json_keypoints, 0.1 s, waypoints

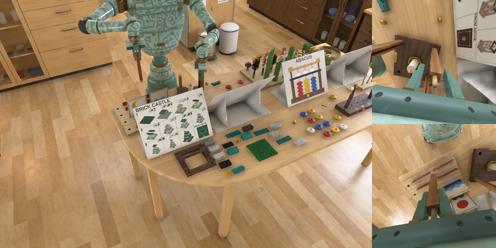R 403 -188 338, 0 0 -100, 1 100 0, 20. L 543 184 216, 1 1 -100, 98 -18 0, 40. Base. Camera 1942 -249 1209, -71 16 -69, 24 97 -2
{"right": {"points": [402.8, -188.2, 458.2, 403.0, -207.5, 338.2, 403.6, -167.9, 338.3]}, "left": {"points": [541.9, 183.7, 336.3, 572.2, 178.9, 216.4, 512.8, 189.9, 216.2]}, "base": [0.0, 0.0, 0.000]}

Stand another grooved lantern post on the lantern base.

{"right": {"points": [395.5, -93.9, 428.2, 396.3, -103.1, 308.2, 396.1, -83.1, 308.3]}, "left": {"points": [533.2, 186.5, 416.3, 563.0, 185.1, 296.2, 502.7, 188.5, 296.4]}, "base": [0.2, -0.5, 0.000]}
